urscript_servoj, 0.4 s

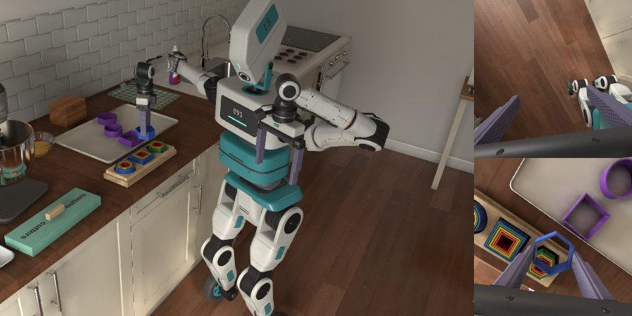R joints 68 97 -53 129 101 -100 77, 289 -405 111, 0 -1 -100, -69 -73 0, 71. L joints 165 65 -127 105 -54 115 -142, 320 360 311, 0 0 -100, 0 -100 0, 128. Torso joints 380. Base. Camera 1234 1130 1017, -61 -62 -50, -74 66 8
servoj([1.1797, 1.6990, -0.9231, 2.2579, 1.7656, -1.7418, 1.3474]) # right
rq_move(114) # right
servoj([2.8760, 1.1273, -2.2125, 1.8327, -0.9363, 1.9998, -2.4705]) # left
rq_move(0) # left
set_torso([0.380])
set_base([0.000, 0.000, 0.0000])

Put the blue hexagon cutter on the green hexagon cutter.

servoj([1.1600, 1.6757, -0.9205, 2.4291, 1.7865, -1.6927, 1.4779]) # right
rq_move(132) # right
set_base([0.000, 0.000, -0.0001])
